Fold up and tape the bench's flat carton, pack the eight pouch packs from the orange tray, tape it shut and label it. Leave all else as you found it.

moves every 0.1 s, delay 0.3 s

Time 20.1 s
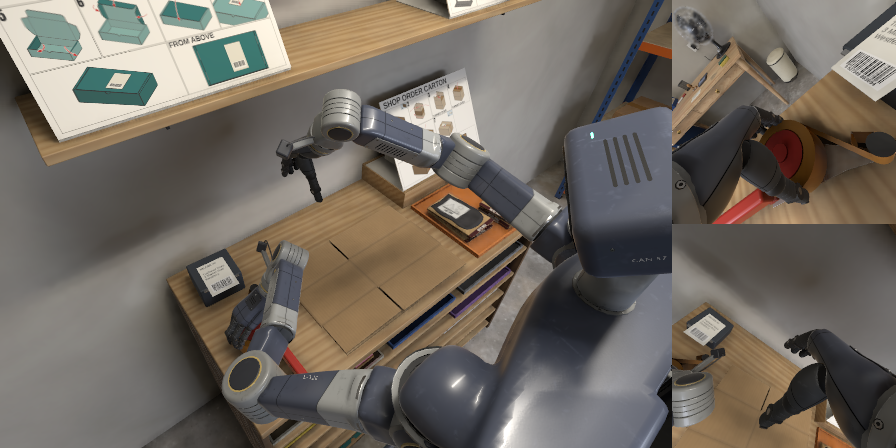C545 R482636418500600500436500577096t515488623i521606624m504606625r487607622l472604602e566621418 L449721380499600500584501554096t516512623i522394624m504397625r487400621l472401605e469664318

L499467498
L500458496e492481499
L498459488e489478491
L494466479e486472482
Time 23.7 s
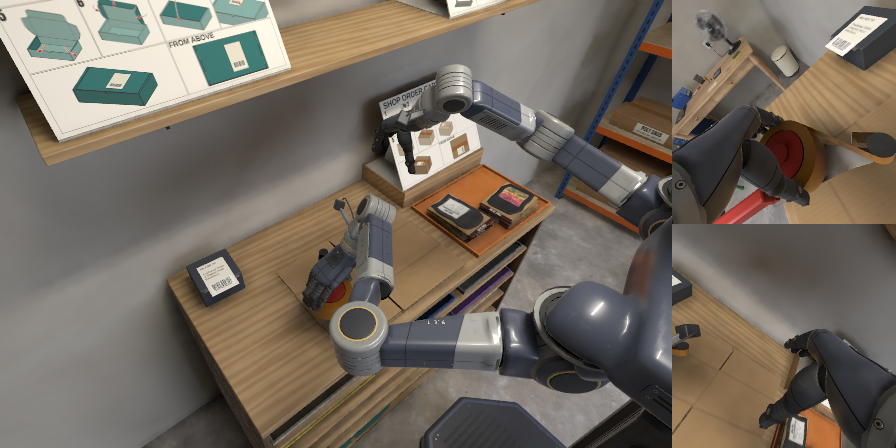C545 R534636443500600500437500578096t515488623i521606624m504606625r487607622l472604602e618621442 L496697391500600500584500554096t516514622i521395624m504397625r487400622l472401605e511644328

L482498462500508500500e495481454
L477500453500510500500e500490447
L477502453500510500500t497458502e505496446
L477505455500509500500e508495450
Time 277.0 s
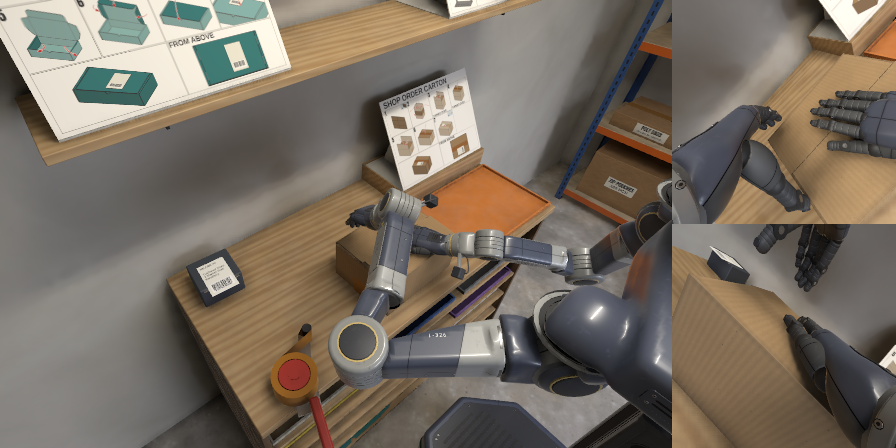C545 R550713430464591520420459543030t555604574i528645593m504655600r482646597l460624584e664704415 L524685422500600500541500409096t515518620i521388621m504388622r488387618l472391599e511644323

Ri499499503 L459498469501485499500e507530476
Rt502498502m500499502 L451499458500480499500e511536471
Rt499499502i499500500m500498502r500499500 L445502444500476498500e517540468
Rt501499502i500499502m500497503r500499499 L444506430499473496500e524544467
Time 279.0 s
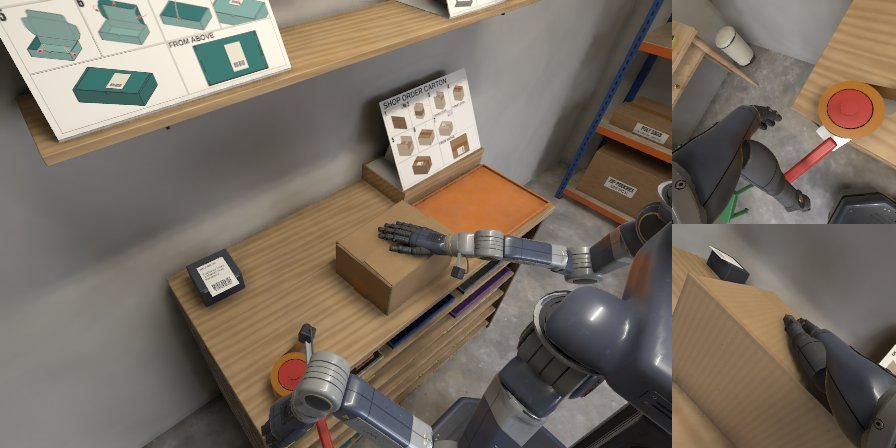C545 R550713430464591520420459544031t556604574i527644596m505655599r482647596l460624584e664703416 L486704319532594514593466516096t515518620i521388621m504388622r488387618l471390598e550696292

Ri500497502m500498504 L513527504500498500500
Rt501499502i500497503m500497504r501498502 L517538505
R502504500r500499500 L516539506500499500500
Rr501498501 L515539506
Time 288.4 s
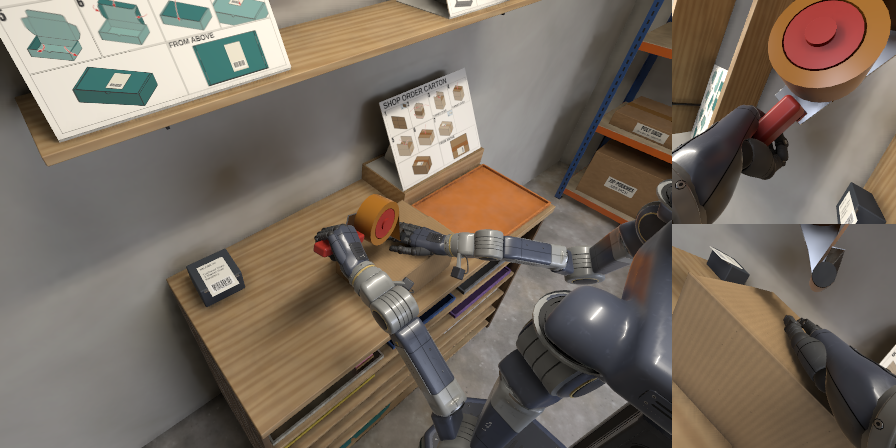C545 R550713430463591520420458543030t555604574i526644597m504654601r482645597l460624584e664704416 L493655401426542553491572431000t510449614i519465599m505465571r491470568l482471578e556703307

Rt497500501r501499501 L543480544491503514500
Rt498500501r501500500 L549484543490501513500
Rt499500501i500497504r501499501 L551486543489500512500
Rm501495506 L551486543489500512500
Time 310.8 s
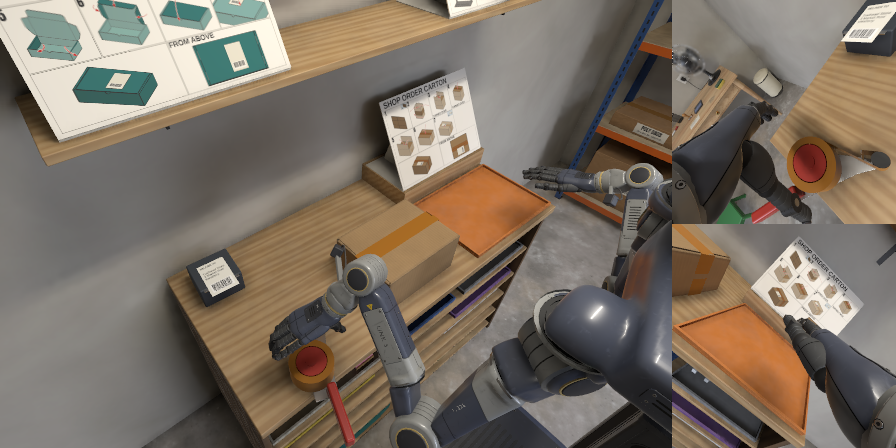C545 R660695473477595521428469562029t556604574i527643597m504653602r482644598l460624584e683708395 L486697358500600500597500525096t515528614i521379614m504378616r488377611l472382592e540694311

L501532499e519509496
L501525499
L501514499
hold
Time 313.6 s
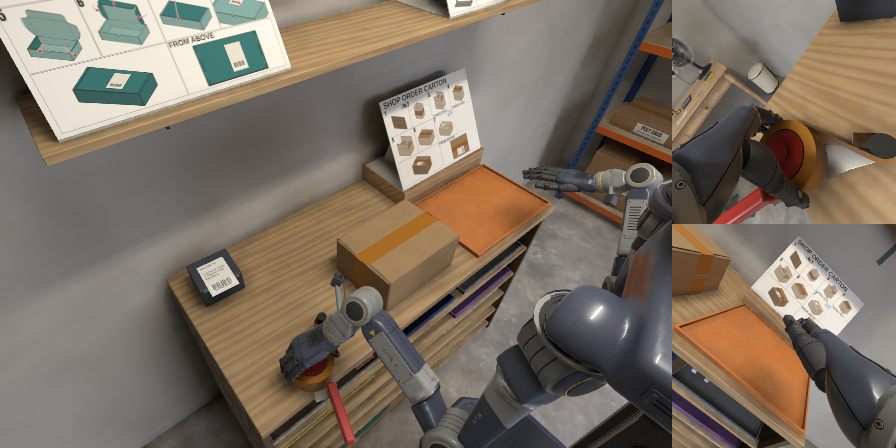C545 R660695473477595521428469562029t556604574i527643597m504653602r482644598l460624584e683708395 L486721358500600500597500525096t515515622i521393624m504396625r487399622l472398603e556704309

Lt501457504i500522505m500511501r500504501
Lt502453502i499525505m500512501r501505501
L501498499t502450503i499529505m500517500r501506501l500501501
L501486499t502448503l500504502
L500470500i498528504
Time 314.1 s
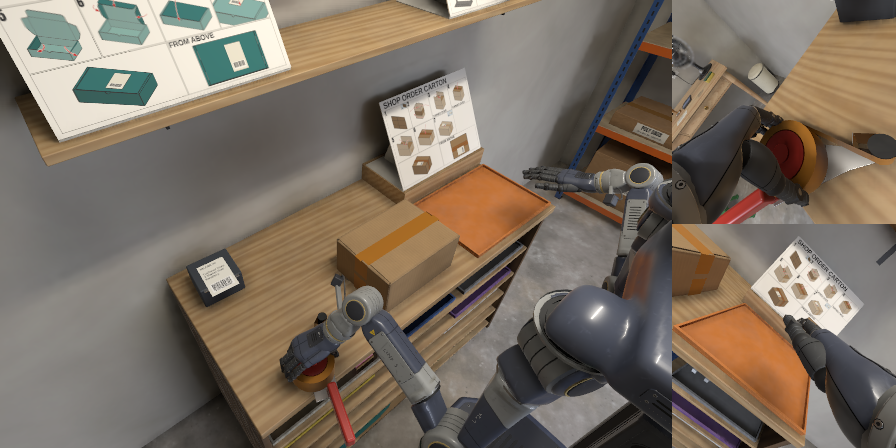C545 R660695473477595521428469562029t556604574i527643597m504653602r482644598l460624584e683708395 L486721358500600500597500525096t515513622i522394624m504397626r487400622l472400604e556703309

L500457505i498525503m501514499r501504500
L501452512t501450501i499524502m501513499r500504500e461478510
L501459526t502472488i500527490m500524497r500504500l501505502e459475519
L501469536t499502499i501516497m499526501r500499499l501511503e465476526
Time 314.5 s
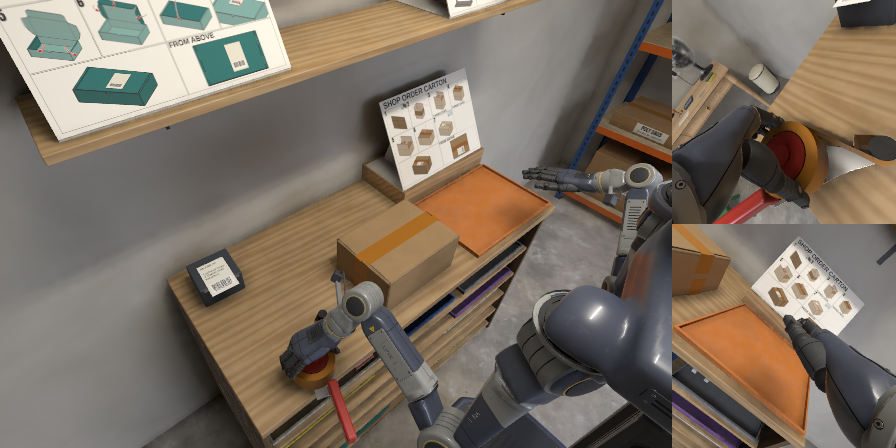C545 R660695473477595521428469562029t556604574i527643597m504653602r482644598l460624584e683708395 L486715358500600500597500525096t515511623i522400626m504401626r487403622l472403606e552702309

L501485524t498503502i501516497m500503501r500503499l500512502
L501495507t498509504i501503501m500499501r500504500l500508501
Lt499500500i500507499m500506499r500505500l500505500
Lt500496499m500506499r500505500l500506500
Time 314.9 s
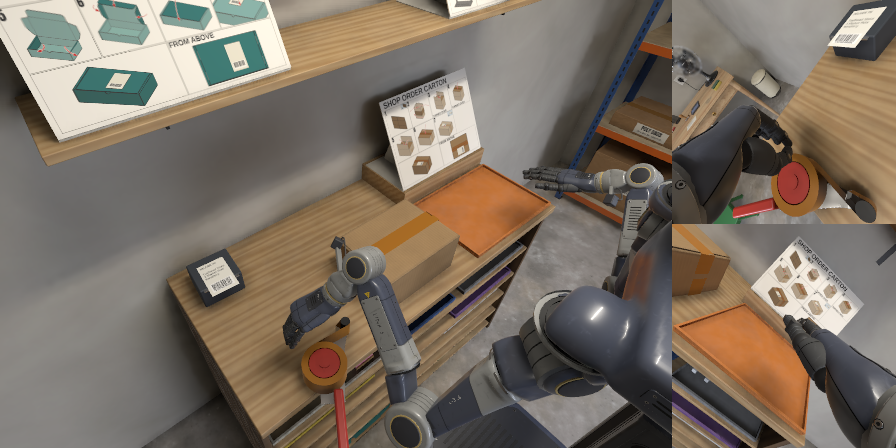C545 R660695472477595521428469562029t556604574i527643597m504653602r482644598l460624584e683708395 L486698369500600500597500525003t517454621i520442625m504431625r488407622l473409608e536692317

Lt500497500m500506500r500505500
Lm500505500r500505500l500505500
Lt500501500i500498500m500506500r499511501l500511500
Lt501509500i500486500m500496500r500516500l500508500
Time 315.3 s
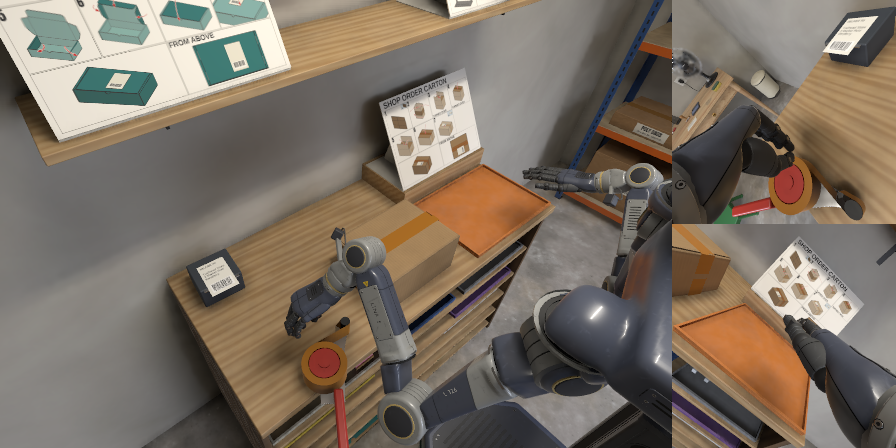C545 R660695472477595521428469562029t556604574i527643597m504653602r482644598l460624584e683708395 L486696371500600500597500525004t515461624i521449626m504435625r488412622l473420609e535691318

Lt500521500i501477500m500491500r500505500l500496500
Lt501521500i500469500m500478500r500491499l500483500
Lt500528500m500475500r500481500l499478498
Lt500526500i499474499m500473500r500483500l500478495
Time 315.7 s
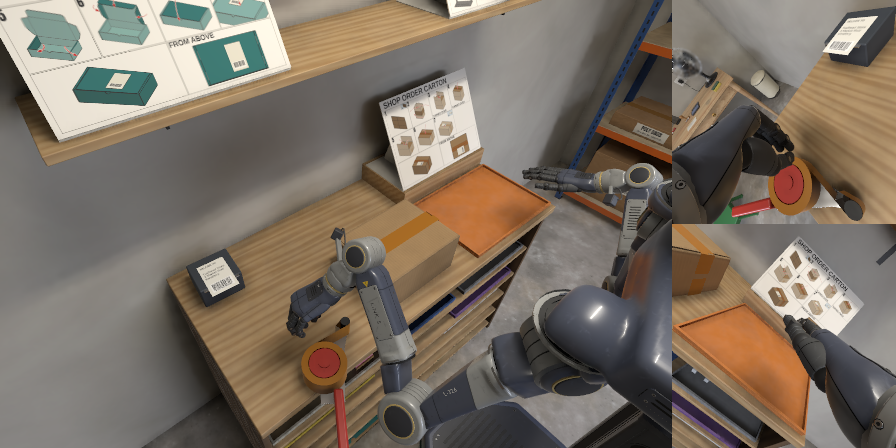C545 R660695473477595521428469562029t556604574i527643597m504653602r482644598l460624584e683708395 L486697371500600500597500525006t515462625i521445626m504439625r487425622l472431609e535691318

Lt500524498i500483499m500475498r500474498l500480491
Lt500525493i500474492m500478495r500475494l501481489
Lt500524491i500475487m500477490r500471487l499479483
Lt501526485i500477486m500480488r500477485l497480482
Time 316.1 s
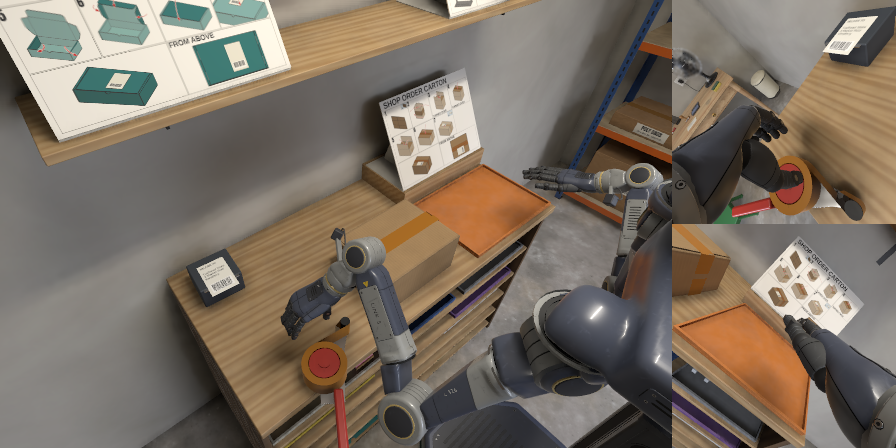C545 R660695473477595521428469562029t556604574i527643597m504653602r482644598l460624584e683708395 L486697371500600500597500525079t515499625i521405626m504405626r487407622l472402606e535691318

Lt499517488
Lt499510491i500491493m500493494
Lm500494495
hold
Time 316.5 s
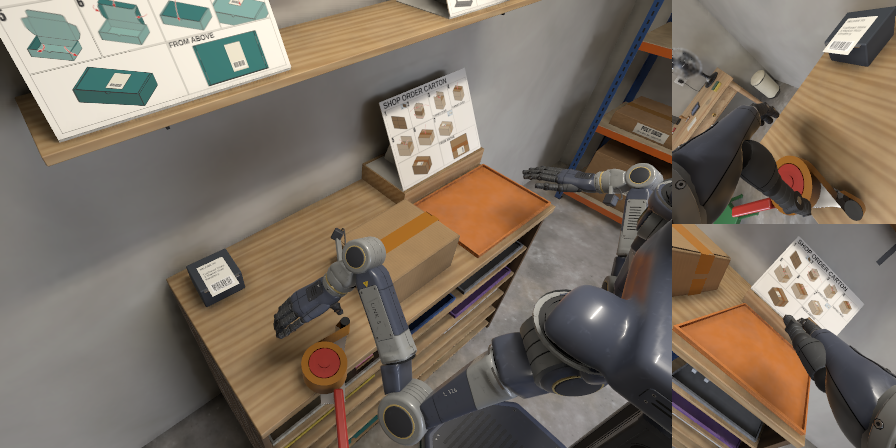C545 R660695473477595521428469562029t556604574i527643597m504653602r482644598l460624584e683708395 L486697371500600500597500525096t516526616i521379614m504379616r487375610l471380589e535691318

L504501495500503500500t500495505i500506505m501504504r500506505l502505506
L511505482500509500500i500506505m501505504
L517507471500514500500i500506505m500505504r500506505
L519508468500516500500t500497502i500504503m500504503r500504503
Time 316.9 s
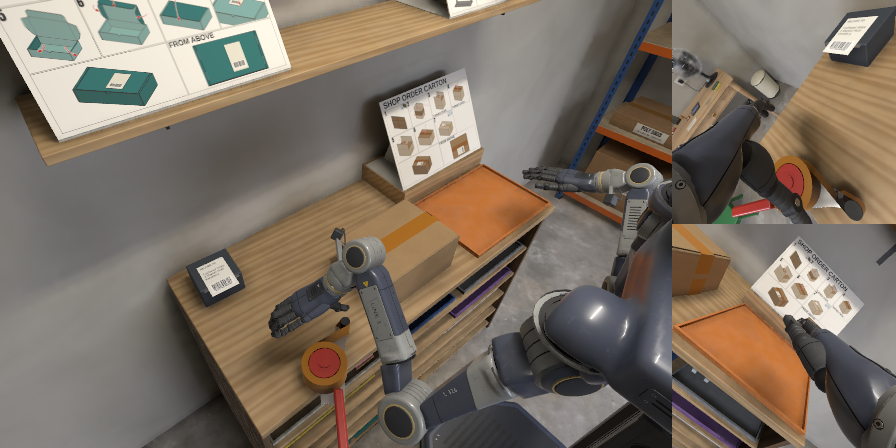C545 R660695473477595521428469562029t556604574i527643597m504653602r482644598l460624584e683708395 L486697371500600500597500525096t515536607i521370607m503370609r487369605l470376585e535691318

L516506474500514500500t500497502
L509503487500508500500t500498500i500503501m500501500
L503501496t500502499i500501500m500500501
L500500499500500500500t500498501i500502501m500501501
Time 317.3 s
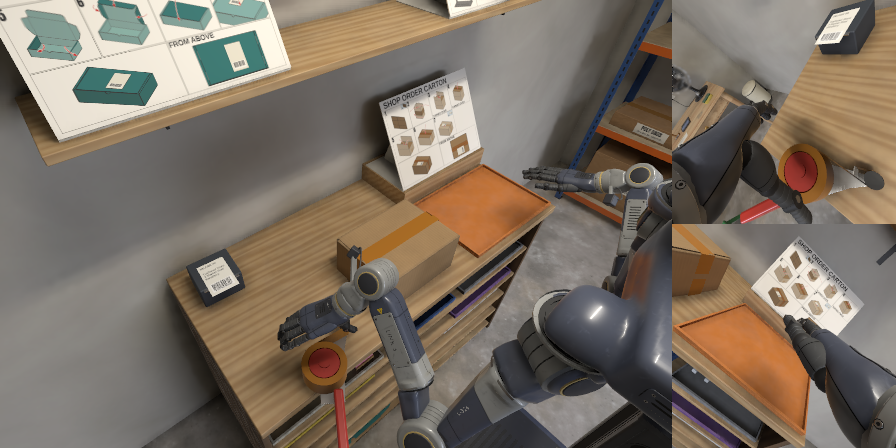C545 R660695472477595521428469562029t556604574i527643597m504653602r482644598l460624584e683708395 L492699361500600500600500507096t515530612i521377613m504376614r487377611l471381590e546698309

L500500499t500490506i500505503m500504502
Lt501482509i500510505m500506502
L501506499t500503498i500497499m500499499
L500524499t500508495e519508497
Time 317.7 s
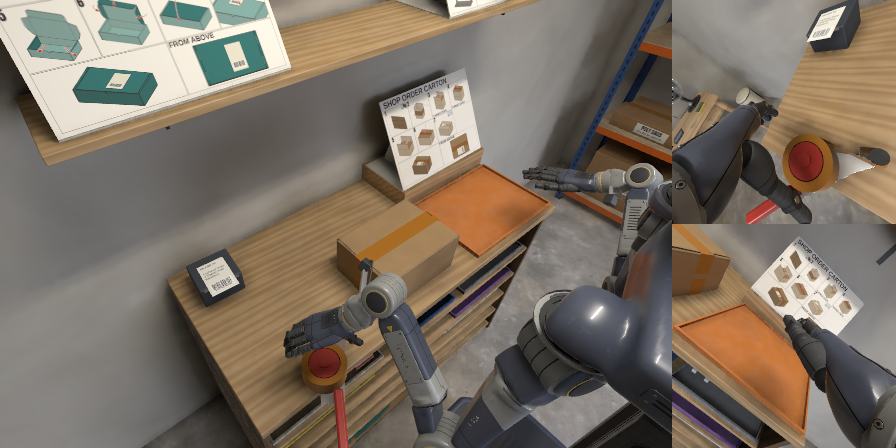C545 R660695473477595521428469562029t556604574i527643597m504653602r482644598l460624584e683708395 L494700358500600500600500499096t515529613i521380614m504378615r487378612l471381590e551701307

L499536499e530513497
L500535499t500503498e530512501
L500529499
L500524499
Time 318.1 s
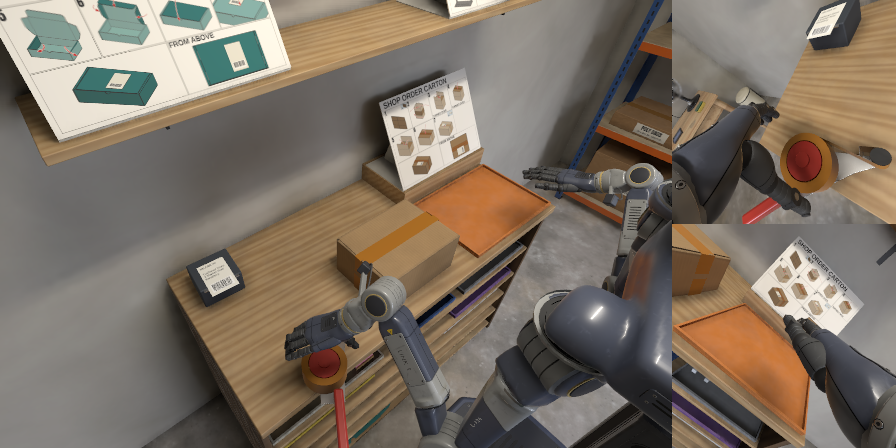C545 R660695473477595521428469562029t556604574i527643597m504653602r482644598l460624584e683708395 L494705357500600500600500500096t515525615i521381616m504379616r487378612l471381590e554702306

L501519499
L501510499
hold
hold
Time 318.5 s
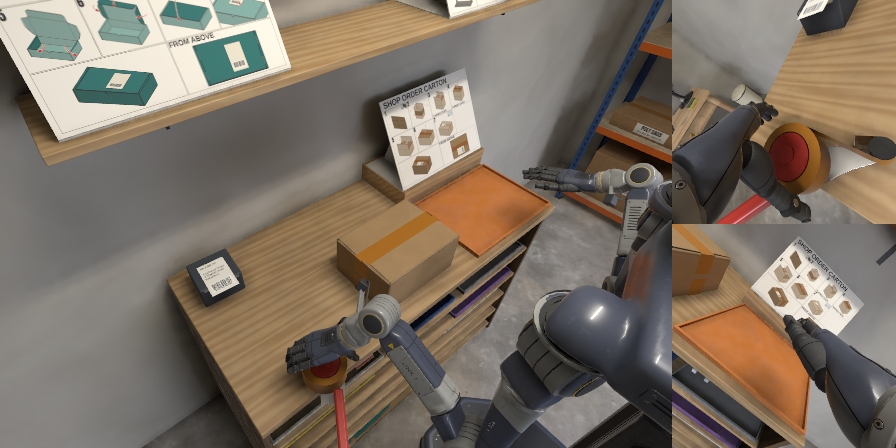C545 R660695473477595521428469562029t556604574i527643597m504653602r482644598l460624584e683708395 L494719357500600500600500500096t515526614i521379615m504378615r487378612l471381590e566707307

Lt501499501i500503502m500501502r500503502l500503503
L500500499t501495503i500506504m500504503r500505504l501505505
Lm500505504r500505504
Lt500497502i500505503m500505503r500505504l500505504
Li500505503m500505503r500506504l500505504
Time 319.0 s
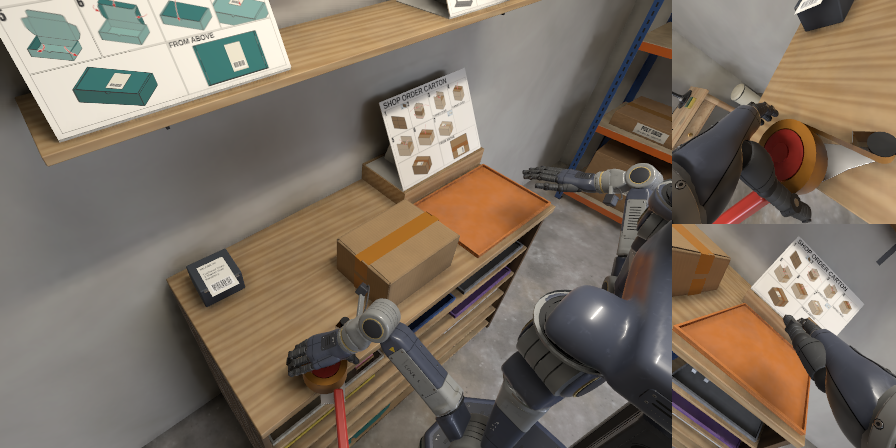C545 R660695473477595521428469562029t556604574i527643597m504653602r482644598l460624584e683708395 L494721357500600500600500500096t515526615i521381616m504379616r487379613l471383592e569708307

Lt500499501i500504503m500505503r500507504l500505503
Lt500498501i500504503m500504503r500507503l500505503
Lt500497502i500505503m500504503r500507502l500505503
L501500500t500497502i500507503m500505503r500505501l500504504
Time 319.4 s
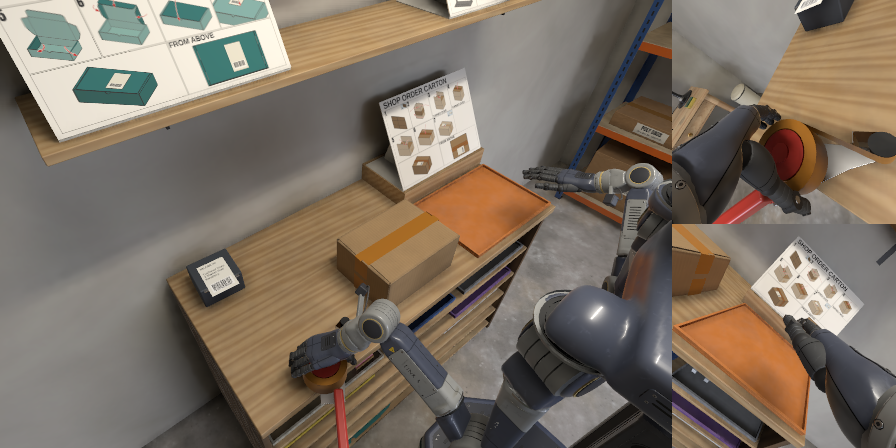C545 R660695473477595521428469562029t556604574i527643597m504653602r482644598l460624584e683708395 L494721357500600500600500500096t515521618i521388621m504386621r487388619l472391599e569708308

L501501500t500495503i500507503m500505503r500503501
Lt500494503i500501500m500506501r500506501
L501500499t500494503m500506501r500506500
Lt500499500m500505500
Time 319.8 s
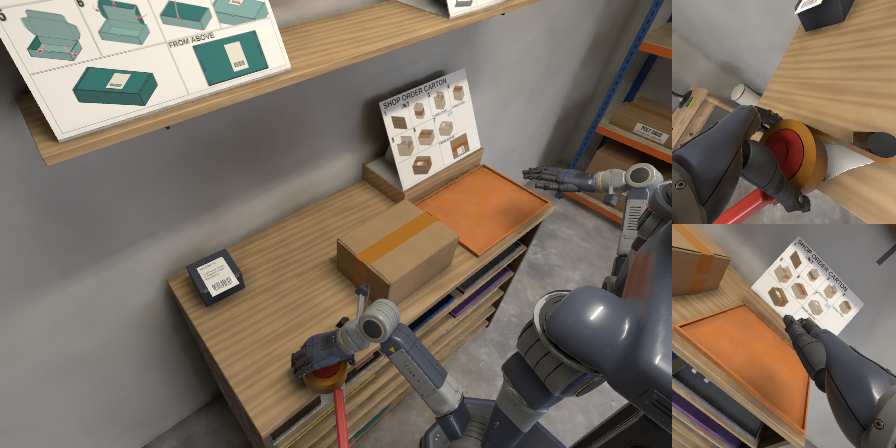C545 R660695473477595521428469562029t556604574i527643597m504653602r482644598l460624584e683708395 L494721357500600500600500500096t515518620i521393624m504391624r488395621l472396602e569708308

Lt500497501m500501500r500499500l500502502
L500500499t500480505i500508503m500504501r500500501l500503502
Lt500462506i500517504m500509501r500502501
Lt501451504i499523504m500514501r500506501
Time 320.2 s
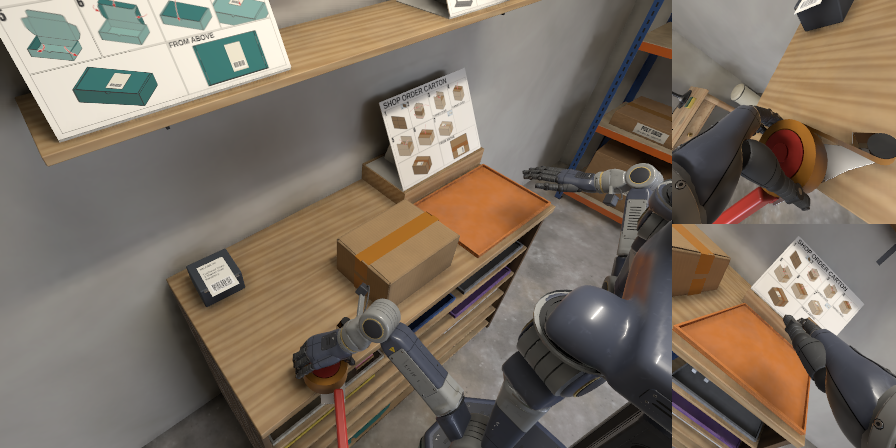C545 R660695473477595521428469562029t556604574i527643597m504653602r482644598l460624584e683708395 L494722357500600500600500500096t515518621i521393623m504396625r487399621l472397603e569708308

Li499523504
Lt500454502i499525505m500518500r501508501l500502501
hold
Lm501518500
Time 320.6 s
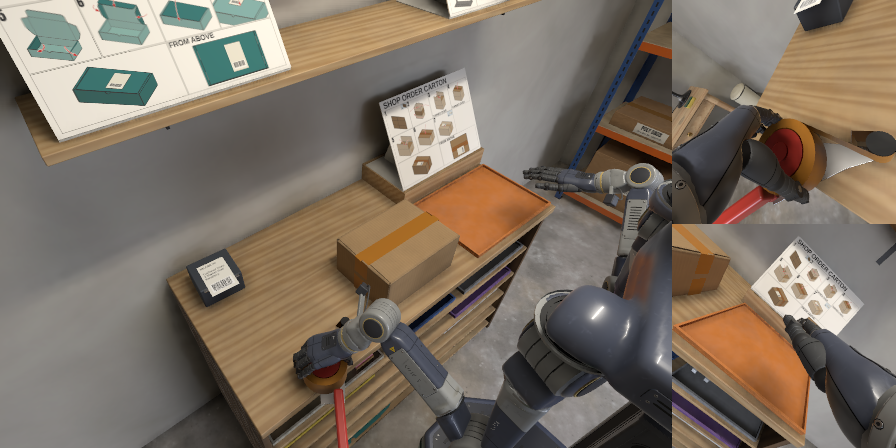C545 R660695473477595521428469562029t556604574i527643597m504653602r482644598l460624584e683708395 L494721357500600500600500500096t516511623i521395624m504395625r487398622l472400605e568708308

L500500500
L496497504
L492493509
L487492515
L485490518
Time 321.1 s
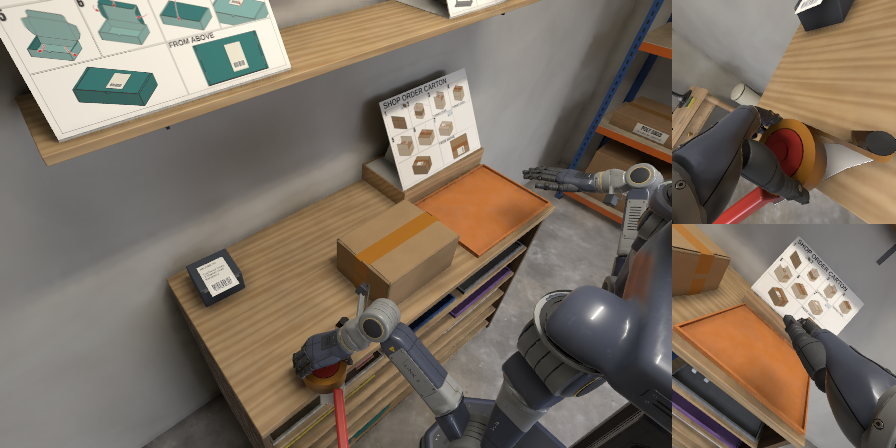C545 R660695473477595521428469562029t556604574i527643597m504653602r482644598l460624584e683708395 L493721358500600500600500500096t516512623i522394624m504396625r487399622l472401605e567707307

L490474513t498454502i498526505e464485502
L495455506e461481502
L494448509e456476508
L490453514e457473514
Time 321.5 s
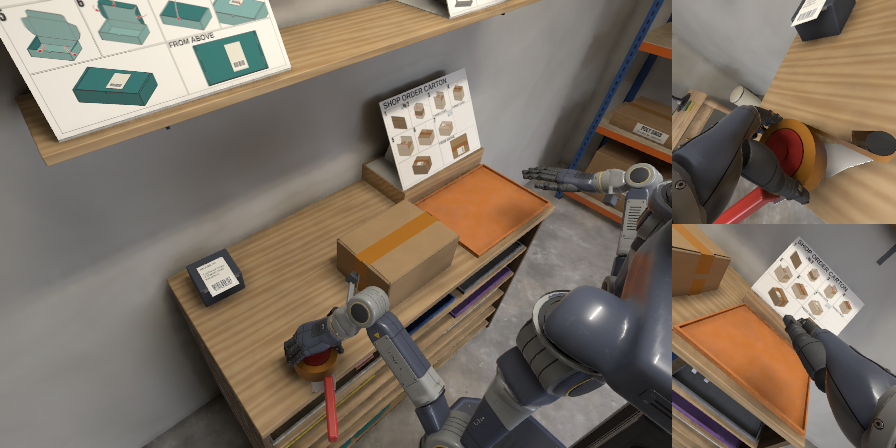C545 R660695473477595521428469562029t556604574i527643597m504653602r482644598l460624584e683708395 L487716365500600500600500500096t516512623i522394624m504396625r487399622l472401605e553702308

L493470512e472481511
hold
L501498499
hold
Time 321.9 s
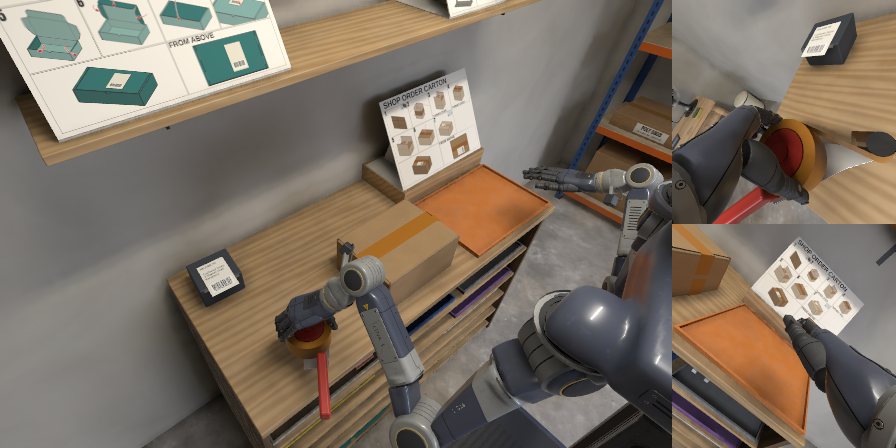C545 R660695472477595521428469562029t556604574i527643597m504653602r482644598l460624584e683708395 L484698369499600500600501500096t515512623i521394624m504396625r487399622l472401605e540694311

hold
hold
hold
L501499500t498455503r503508501
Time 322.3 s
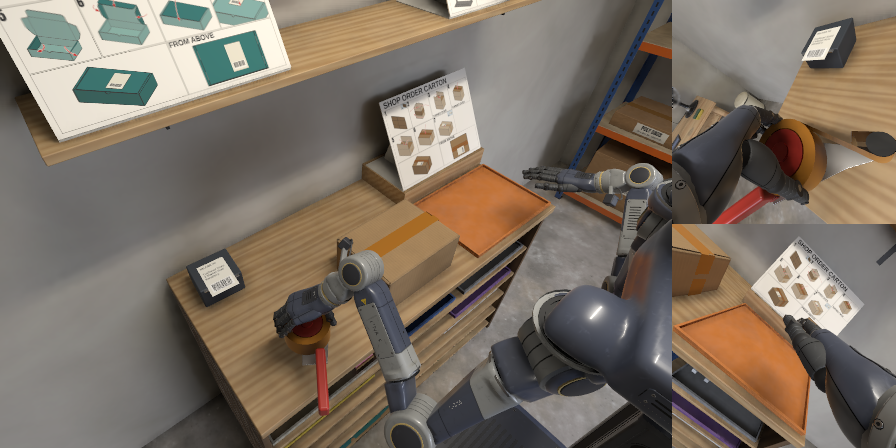C545 R660695473477595521428469562029t556604574i527643597m504653602r482644598l460624584e683708395 L484697369500600500600500500096t515512623i521394624m504396625r487399622l472401605e537693312

L501499499
hold
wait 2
B500503500
B502511500
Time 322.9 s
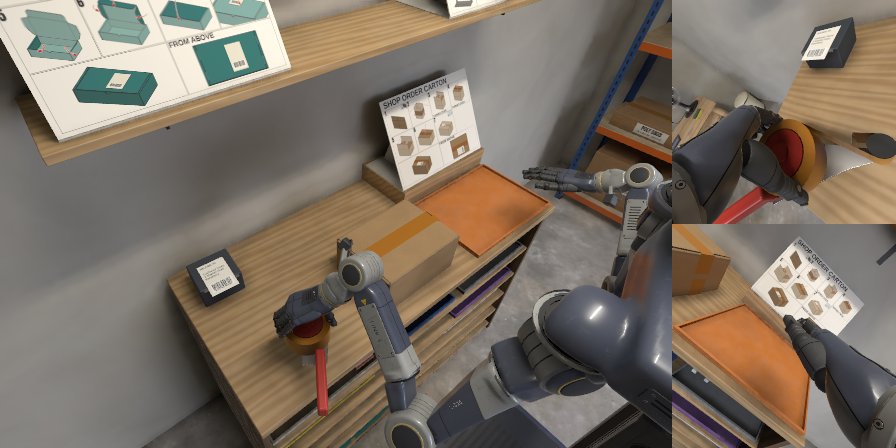C545 R660695473477595521428469562029t556604574i527643597m504653602r482644598l460624584e683708395 L484698369500600500600500500096t514513623i522394624m504396625r487399622l472401605e538693312

B504524500
Lt500454503r502507501 B507537501
B508548501
B509555501
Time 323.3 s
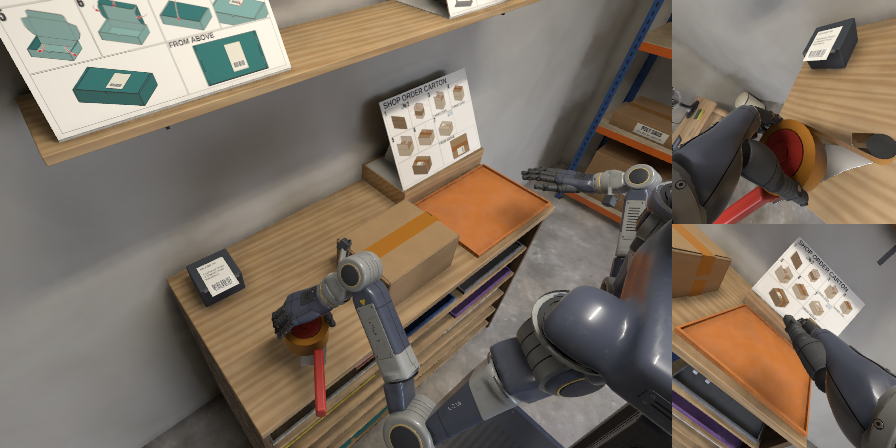C545 R657696471477595520428469562029t556604574i527643597m504653602r482644598l460624584e679708392 L481697368499600500600501500096t514513623i522394624m504396625r487399622l472401605e533693309

B510559500
B511559500
Lt501454503i497525504 B510556501
B508550501
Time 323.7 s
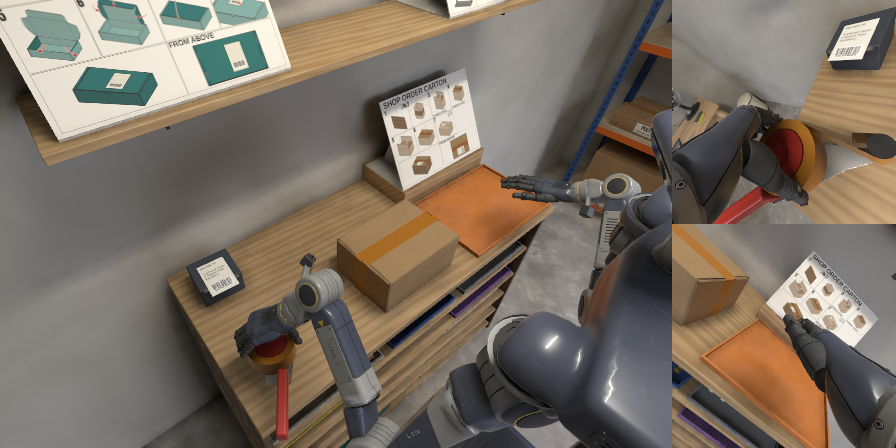C545 R637695460477595521428469562029t556604574i527643597m504653602r482644598l460624584e664708384 L462698356500600500600500500096t514513623i522394624m504396625r487399622l472401605e519693301

B507541501
B505529500
B503516500
hold
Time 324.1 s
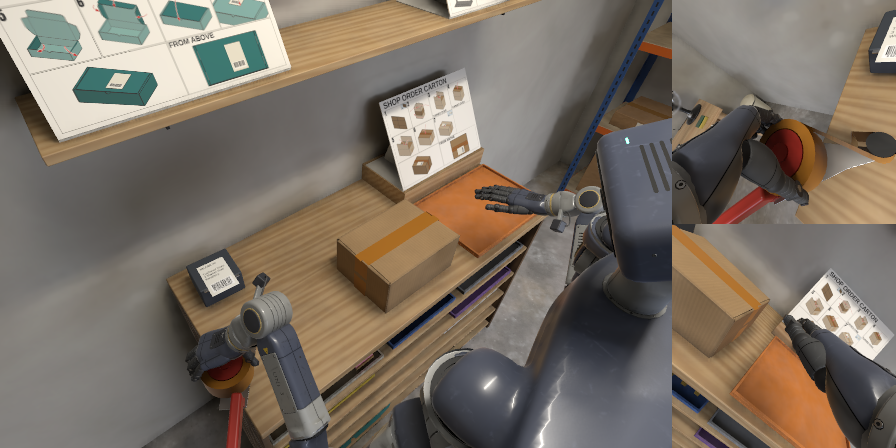C545 R616695448477595521427469562029t556604574i527643597m504653602r482644598l460624584e642708372 L441698344500600500600500500096t515513623i521395624m504396625r487399622l472401605e497693288

hold
hold
hold
hold
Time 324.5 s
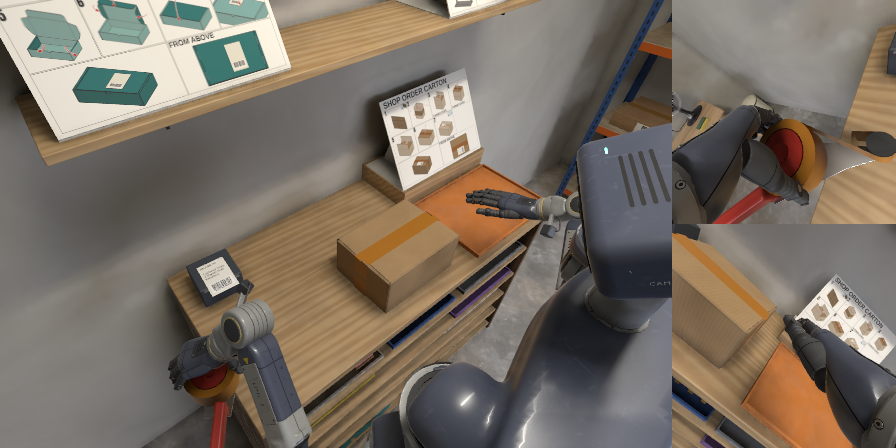C545 R612695446477595521428469562029t556604574i527643597m504653602r482644598l460624584e635708368 L436698342500600500600500500096t515513623i521395624m504396625r487399622l472401605e490693284

hold
hold
hold
L509497521500491500500
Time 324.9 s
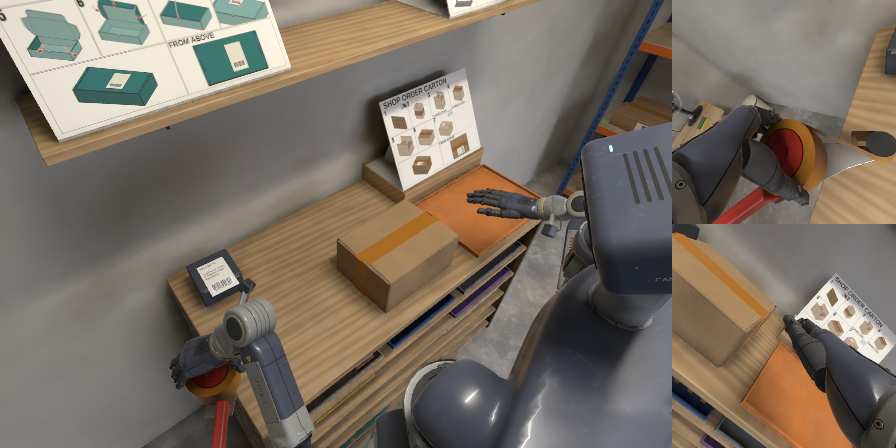C545 R611695445477595521427469562029t556604574i527643597m504653602r482644598l460624584e635708368 L436698342500600500600500500096t515513623i521395624m504396625r487399622l472401605e490693284

L516498541500482500500
L518501551499479500500
L517504549499480500500
L515505542500483501500t500455504e510497552
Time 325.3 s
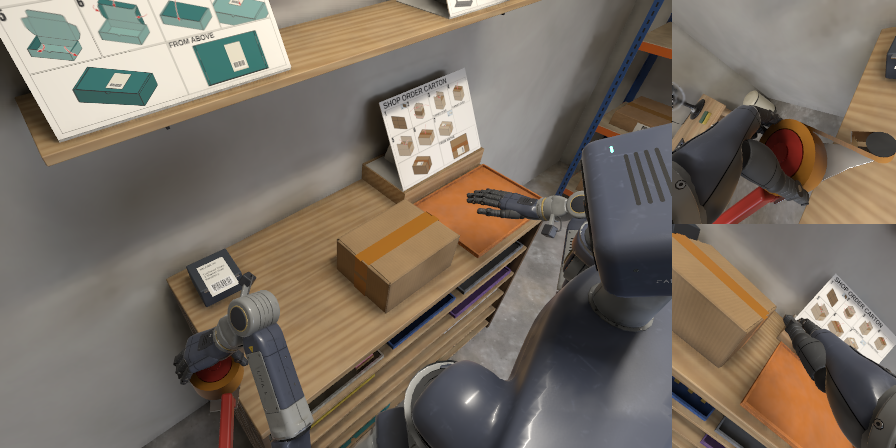C545 R611695445477595521428469562029t556604574i527643597m504653602r482644598l460624584e635708368 L438698348500600501600500509096t515513623i521395624m504396625r487399622l472401605e489692287

L513507533500486500500e527506552
L513511529500487499500e530505546
L512518528500487500500e523500535
L511525527500489501500
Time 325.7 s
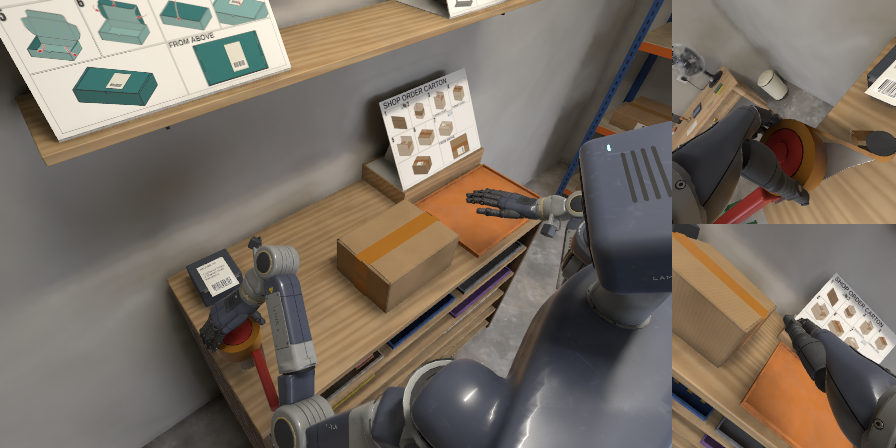C545 R611695446477595521428469562029t556604574i527643597m504653602r482644598l460624584e635708368 L445701369500600500592500539096t516513623i521395624m504396625r487399622l472401605e491689315

L507532517500493501500t499455504i498523505m501517501r502507501
L502534505
L500527499
L500515498
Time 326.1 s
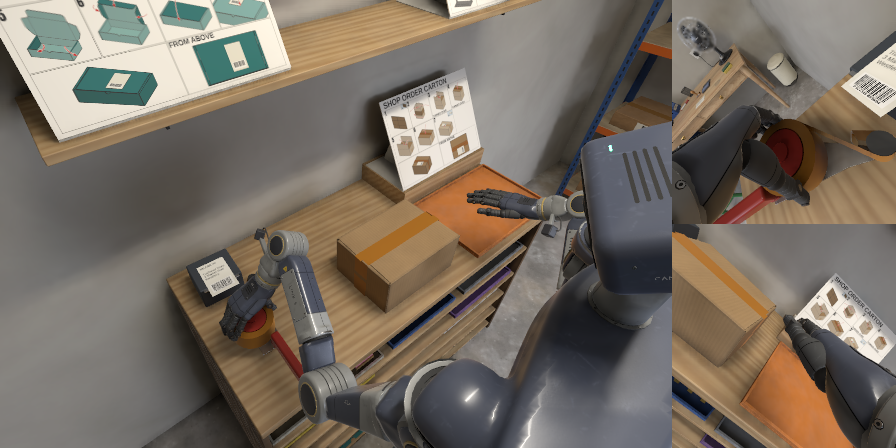C545 R612695446477595521428469562029t556604574i527643597m504653602r482644598l460624584e635708368 L449712380500600499585501553096t516513623i521394624m504396625r487399622l472401605e498689326

L501505498
Lt498455504i497525505
hold
hold
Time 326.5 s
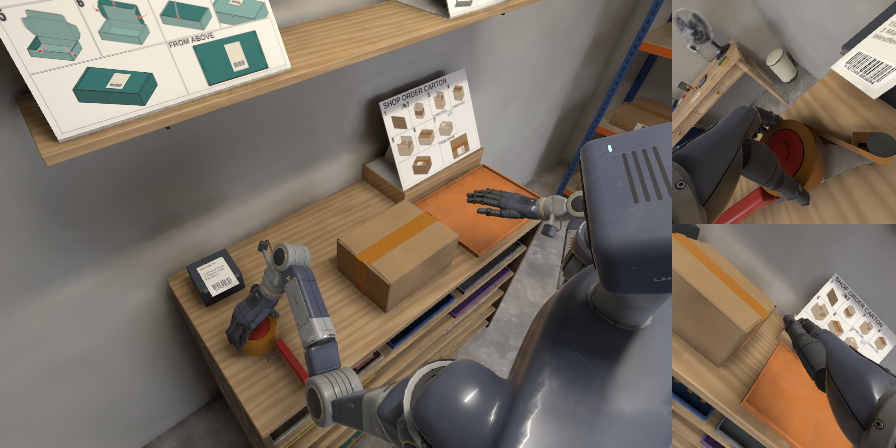C545 R611695446477595521428469562029t556604574i527643597m504653602r482644598l460624584e635708368 L449721380500600500584501554096t516514623i521394624m504397626r487400622l472401605e500692325

L500500499t498467505i498518504m501512500r502505501
Lt499489503i499506502m500504500r501502500
Lt500501500i500499500m500499500r500499500l500499500
Lt500502499i500498499m500498500r500498500l500498499
L501498499t500504498i500496498m500497499r500497500l500497499
L501498499t500503498i500493496m500496498r500496500l500496498
L501497499t500509494i500487491m500488492r500486493l500486490
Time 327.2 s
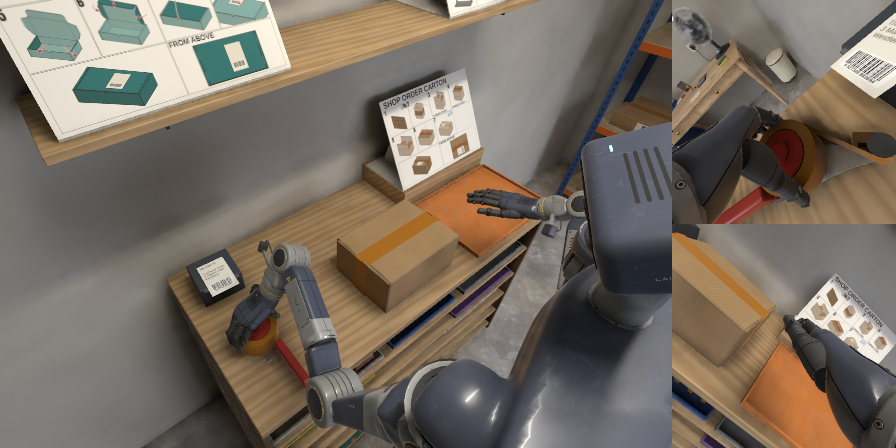C545 R612695446477595521428469562029t556604574i527643597m504653602r482644598l460624584e635708368 L449721380500600500584500554096t515515622i521393624m504396626r487399622l472401605e501692325

L500495499t499511493i500483487m500485491r500482490l499482486
L500487499t501508495i500490492m500488493
L500478499t499504497i500497497m500494496r501492495
L500470499
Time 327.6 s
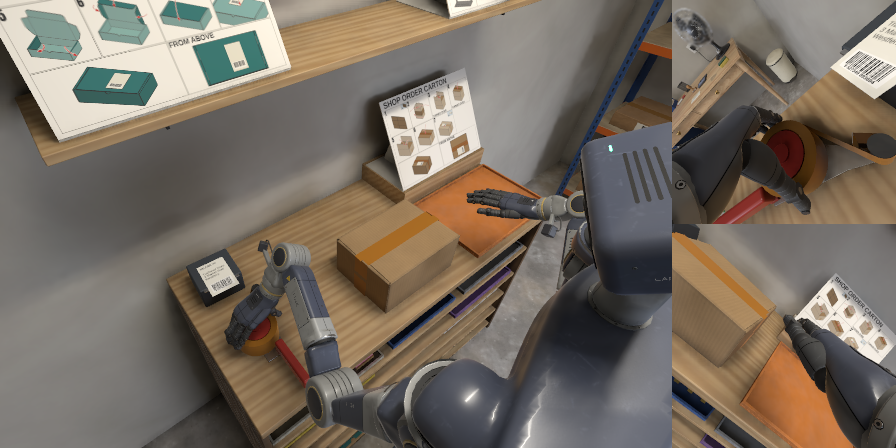C545 R611695446477595521428469562029t556604574i527643597m504653602r482644598l460624584e635708368 L449720380500600500584501553096t515522618i521386621m504389622r487392620l472395602e500692325

L500464499t500500499
L501468499e503492514
L501483499e508497512
hold
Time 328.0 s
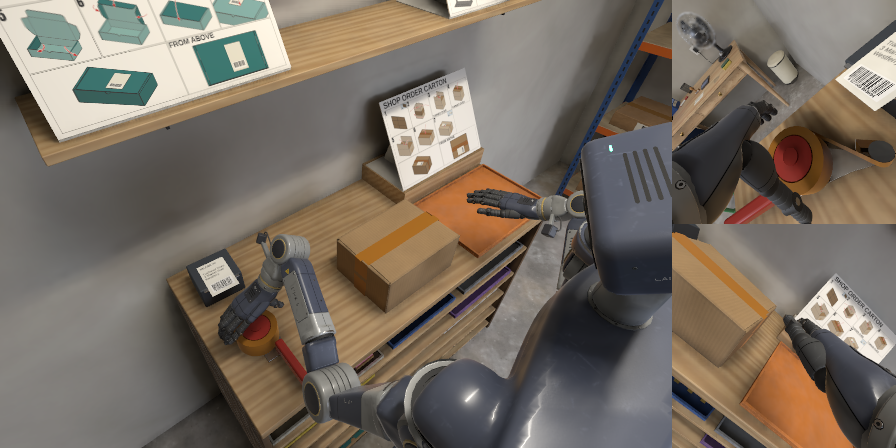C545 R611695446477595521428469562029t556604574i527643597m504653602r482644598l460624584e635708368 L449712380500600500584500554096t515530613i521378613m504377615r488377611l471382592e499689327

hold
hold
hold
hold
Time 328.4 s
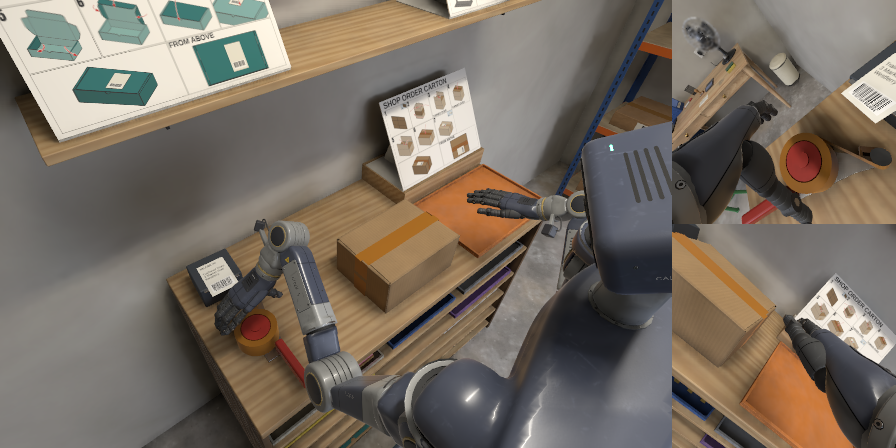C545 R612695446477595521428469562029t556604574i527643597m504653602r482644598l460624584e635708368 L449703380500600500584500554096t516529613i521378613m504377615r488376611l471382591e500687330

R500499499
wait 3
Lt499499501i500501502r500501500
Lt500495504i501506506m501504503r499514505l500501501
Lt500489507i502509508m502509507r500556500l502531515
Lt501486508i503512508m502514509r501574476l506567503
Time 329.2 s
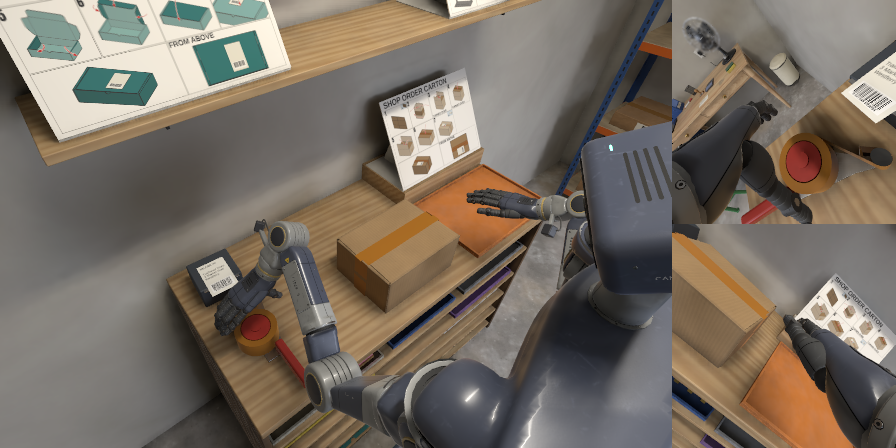C545 R611695446477595521428469562029t556604574i527643597m504653602r482644598l460624584e635708368 L449704380500600500584501554096t515529613i521378613m504377615r488377611l471382591e500687330

Lt501488506i502512506m502512507r502559453l507572472
Lr502526461l504542456
Lt499497501r501506482l502511471
Lr501501493l501500490
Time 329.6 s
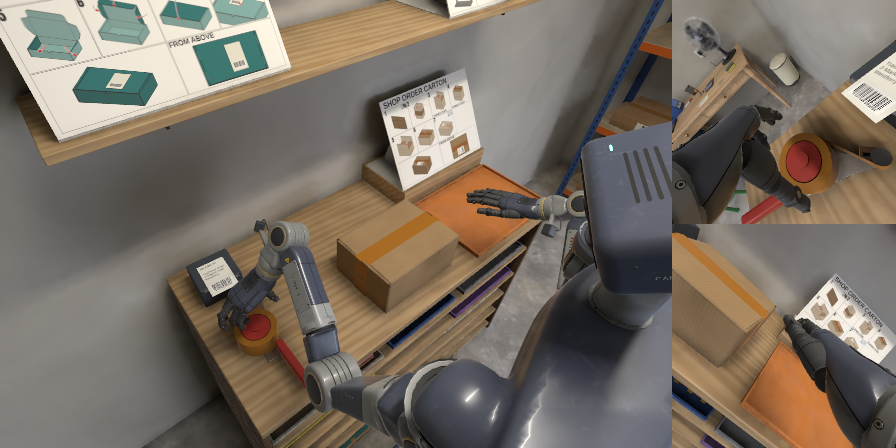C545 R611695446477595521428469562029t556604574i527643597m504653602r482644598l460624584e635708368 L449704380500600500584500554096t516515622i524391623m506391624r489454588l477451593e500687330

L500499499t499494501i500502501m500503500r500500495l501499495
L496493504501509503500t500485501i500510501m500511500
L492486510502521506500t500484501i500511501m500513500l500500497
L490483512502527508500t500487500i500512500m500512500
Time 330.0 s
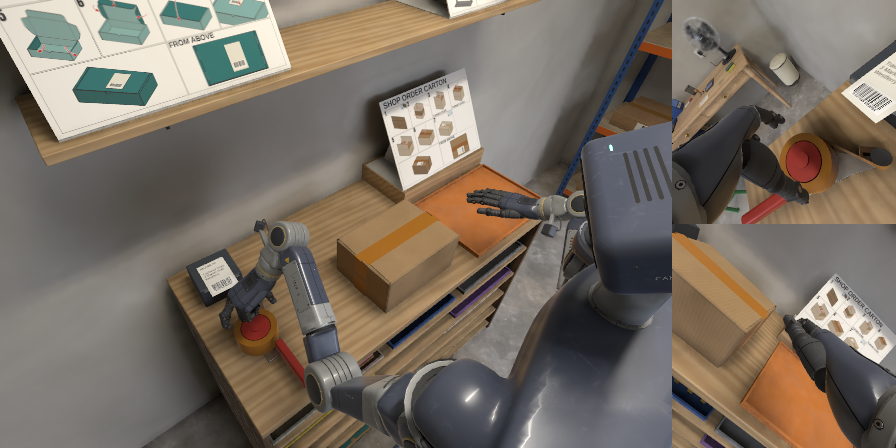C545 R611695446477595521428469562029t556604574i527643597m504653602r482644598l460624584e635708368 L449703380500600500584501554096t515512623i524394624m507393625r490460569l479461563e500687330

R500499498 L490483512502528509500t500487500i500511500m500512500
L489482512502529509500t500486500i500511500m500512500
R500499499 L488483513502529509500t500492500i500511500m500512500
L488486514502529509500t500496500i500511500m500512500
